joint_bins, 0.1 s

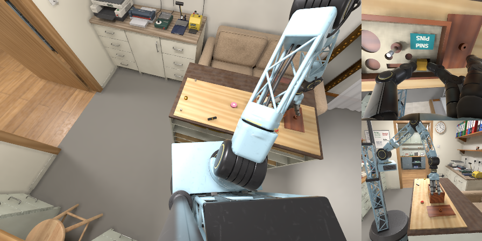R joints 25 49 -32 108 38 30 29, 458 -514 133, -4 -11 -99, -34 -94 11, 23, tips 0 -24 176, 30 111 168, 0 22 178, -30 111 168. Torso joints 662. Camera 1 200 951, 43 -2 -90, -5 -100 0

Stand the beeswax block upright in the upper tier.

126 128 127 128 127 127 129 40 128 127 128 128 128 128 128 129 128 128 128 128 128
